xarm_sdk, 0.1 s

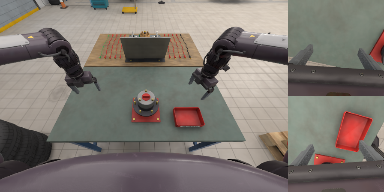R 494 -305 218, 0 0 -100, -94 -33 0, 110. L 494 320 217, 0 0 -100, 18 -98 0, 110. Base. Head 0 55. Camera 128 -1 685, 57 0 -82, 0 -100 0
right.set_servo_cartesian([494.0, -305.3, 218.2, 179.9, 0.2, -70.8])
right.set_gripper_position(850)
left.set_servo_cartesian([493.7, 320.1, 217.0, 180.0, 0.0, 10.5])
left.set_gripper_position(850)
base.move(0.0, 0.0, 0.0)
head.move(-0.1, 55.1)

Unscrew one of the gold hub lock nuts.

right.set_servo_cartesian([499.4, -256.2, 223.3, 179.8, 0.2, -80.0])
right.set_gripper_position(551)
left.set_servo_cartesian([493.7, 320.4, 216.5, 179.9, 0.0, 10.5])
base.move(0.0, -0.2, 0.0)
head.move(0.1, 55.1)
